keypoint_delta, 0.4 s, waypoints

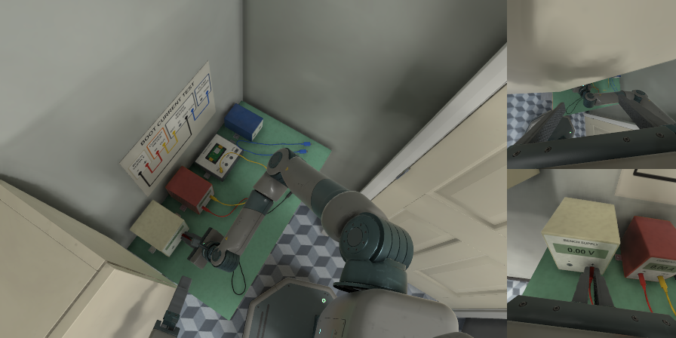R -213 1262 249, -60 70 39, 55 0 84, 11. L -154 831 8, 8 76 64, 37 -62 69, 128. Base. Camera 1311, 2 92 38, 100 -3 0

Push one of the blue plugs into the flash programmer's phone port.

R499499501492500487509500512 L501500500 B500500500
